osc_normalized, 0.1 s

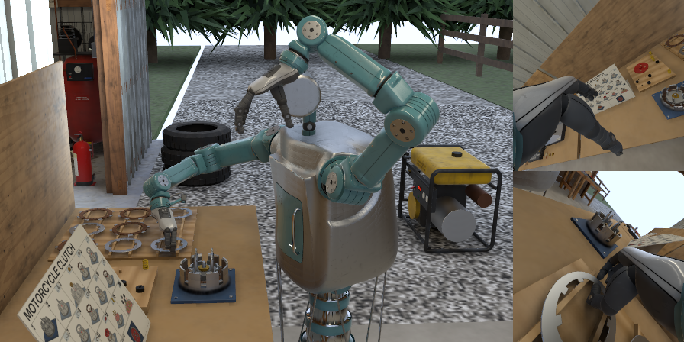R 461 -164 14, 1 15 -99, 3 99 15, 5, tips 18 33 105, 18 61 108, 6 44 70. L 325 306 496, 0 0 -100, -100 0 0, 96, tips 15 12 123, 21 -106 124, 4 -106 125. Base. Camera 777 1563 776, -31 -91 -28, -95 33 0

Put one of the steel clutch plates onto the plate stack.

[0.001, 0.000, 0.036, 0.000, 0.000, 0.000, 1.00, 0.000, 0.000, 0.000, 0.000, 0.000, 0.000, 0.000, 0.000, 0.000, 0.000, 0.000, 0.000, 0.000, 0.000, 0.000, -1.00, 0.000, 0.000, 0.000, 0.000, 0.000, 0.000, 0.000, 0.000, 0.000, 0.000, 0.000, 0.000]
